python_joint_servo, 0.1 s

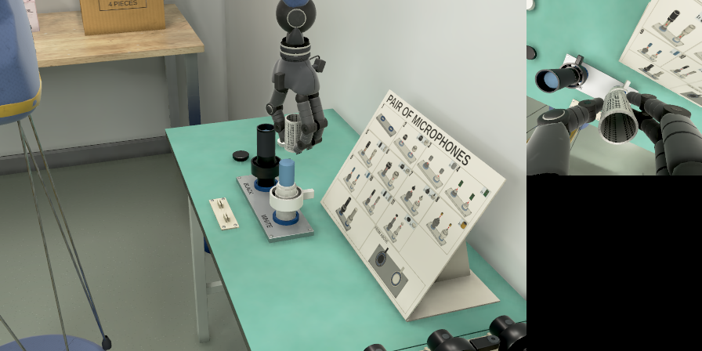R joints 112 48 -127 120 -65 2 -132, 650 -297 992, 1 1 -100, 33 -94 0, 35, tips 0 -28 177, 15 29 178, -15 29 178. Torso joints 796. Base. Camera 137 -1417 1576, 32 82 -48, 93 -37 0
arm.servo_j([1.951, 0.839, -2.212, 2.086, -1.138, 0.043, -2.301])
arm.gripper.move(0.035)
arm.move_thumb(0.000, -0.028, 0.177)
arm.move_index(0.015, 0.029, 0.178)
arm.move_middle(-0.015, 0.029, 0.178)
torso.move(0.796)
base.move(0.000, 0.000, 0.000)

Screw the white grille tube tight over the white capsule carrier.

arm.servo_j([1.931, 0.893, -2.180, 2.118, -1.183, 0.029, -2.520])
arm.gripper.move(0.019)
arm.move_thumb(0.000, -0.023, 0.175)
arm.move_index(0.015, 0.026, 0.177)
arm.move_middle(-0.015, 0.025, 0.177)
